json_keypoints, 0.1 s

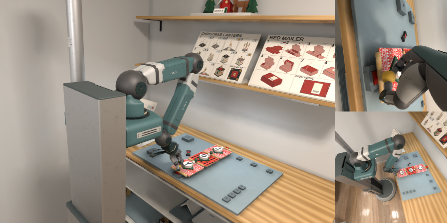R 364 -9 934, 19 -40 -90, 84 53 -6, 9, tips 18 30 106, 18 62 108, 6 45 64. Base. Camera -484 -718 1582, 68 66 -30, 71 -70 5
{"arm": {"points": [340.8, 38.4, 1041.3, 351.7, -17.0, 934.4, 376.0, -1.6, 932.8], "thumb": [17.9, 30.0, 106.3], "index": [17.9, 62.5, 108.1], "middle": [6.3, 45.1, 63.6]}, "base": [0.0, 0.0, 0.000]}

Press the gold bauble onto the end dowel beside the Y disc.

{"arm": {"points": [340.4, 38.3, 1038.9, 355.0, -14.7, 931.7, 371.8, -4.0, 930.6], "thumb": [17.6, 30.9, 105.2], "index": [18.8, 58.3, 106.7], "middle": [6.3, 45.1, 63.9]}}
